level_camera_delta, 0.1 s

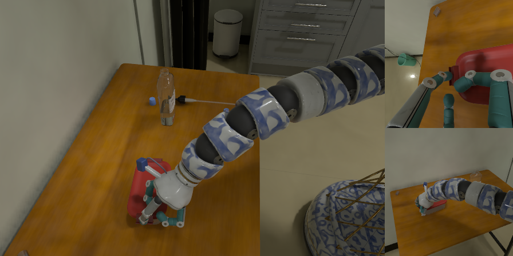R -107 619 319, -62 74 -26, 45 61 65, 9, tips 0 0 147, 16 9 109, -16 9 108. Camera 695, 0 71 71, 100 0 0

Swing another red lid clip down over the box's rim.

R500510500500500500501t500500500i500500500m499500501
